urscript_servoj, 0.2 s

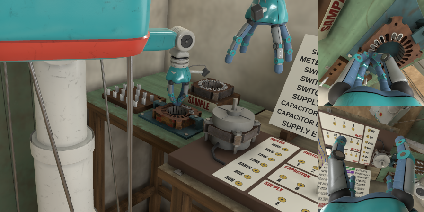R joints 82 22 -80 88 84 -82 -8, 417 -8 323, 0 0 -100, 0 100 0, 126, tips 0 -73 123, 72 0 123, 0 72 123, -72 0 123. L joints 10 11 11 77 9 -87 110, 389 397 53, 2 1 -100, 50 -86 0, 2, tips 0 7 124, 5 0 123, 0 -8 124, -5 0 123. Torso joints 681. Base. Camera -24 -689 534, 28 87 -40, 96 -28 6
servoj([1.4312, 0.3769, -1.3911, 1.5342, 1.4670, -1.4357, -0.1353]) # right
rq_move(0) # right
set_thumb([0.000, -0.073, 0.123]) # right
set_index([0.072, 0.000, 0.123]) # right
set_middle([0.000, 0.072, 0.123]) # right
set_ring([-0.072, 0.000, 0.123]) # right
servoj([0.1735, 0.1869, 0.1892, 1.3372, 0.1510, -1.5240, 1.9238]) # left
rq_move(250) # left
set_thumb([0.000, 0.007, 0.124]) # left
set_index([0.005, 0.000, 0.123]) # left
set_middle([0.000, -0.008, 0.124]) # left
set_ring([-0.005, 0.000, 0.123]) # left
set_torso([0.681])
set_base([0.000, 0.000, 0.0000])

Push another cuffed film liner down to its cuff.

servoj([1.4333, 0.3690, -1.3905, 1.5172, 1.4706, -1.4375, -0.1445]) # right
servoj([0.1819, 0.1858, 0.1875, 1.2737, 0.1520, -1.4819, 1.9156]) # left
rq_move(255) # left
set_thumb([0.000, -0.023, 0.096]) # left
set_index([-0.042, 0.000, 0.081]) # left
set_middle([0.000, 0.033, 0.080]) # left
set_ring([0.042, 0.000, 0.081]) # left
